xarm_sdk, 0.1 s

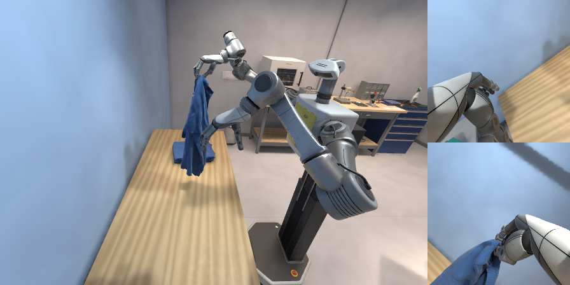R 662 -123 746, 41 8 -91, 89 17 42, 0, tips 19 52 131, 25 68 136, 6 63 134, -11 61 132. L 581 345 629, 0 0 -100, -100 0 0, 104, tips 9 10 133, 25 -112 135, 7 -113 135, -11 -113 131. Base. Camera 666 902 963, -8 -86 -50, -100 5 7
right.set_servo_cartesian([662.4, -122.7, 745.8, 155.1, 0.0, 100.7])
right.set_gripper_position(0)
right.move_thumb(19.0, 52.0, 131.5)
right.move_index(25.4, 68.1, 136.0)
right.move_middle(6.0, 63.4, 134.0)
right.move_ring(-11.0, 60.5, 131.7)
left.set_servo_cartesian([580.7, 344.8, 629.4, 179.8, -0.1, -90.0])
left.set_gripper_position(850)
left.move_thumb(8.8, 9.9, 133.1)
left.move_index(24.9, -112.5, 134.8)
left.move_middle(6.5, -112.6, 135.3)
left.move_ring(-11.3, -113.2, 131.3)
base.move(0.0, 0.0, 0.0)

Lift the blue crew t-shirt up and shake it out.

right.set_servo_cartesian([661.9, -122.3, 758.9, 155.1, 0.0, 100.7])
right.move_thumb(21.0, 74.0, 119.4)
right.move_index(22.9, 48.9, 128.5)
right.move_middle(6.0, 56.5, 130.9)
right.move_ring(-11.1, 60.4, 131.7)
left.set_servo_cartesian([580.1, 345.1, 642.3, 179.9, -0.1, -90.0])
